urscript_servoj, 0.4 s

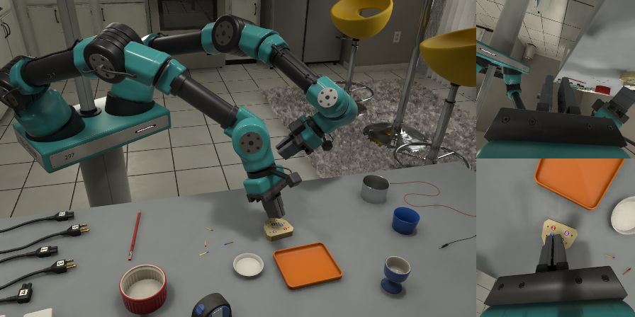R joints -21 71 61 -40 37 40, 852 49 856, 41 6 -91, 13 -99 -1, 1. L joints 3 65 45 16 101 60, 722 226 896, -48 -56 -67, 82 -56 -13, 13. Camera 1306 -514 1451, -61 59 -53, 69 72 1
servoj([-0.3747, 1.2389, 1.0565, -0.6974, 0.6511, 0.6942]) # right
rq_move(251) # right
servoj([0.0512, 1.1362, 0.7790, 0.2755, 1.7620, 1.0509]) # left
rq_move(221) # left

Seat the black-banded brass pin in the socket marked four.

servoj([-0.3721, 1.2454, 1.0586, -0.7064, 0.6439, 0.7042]) # right
rq_move(255) # right
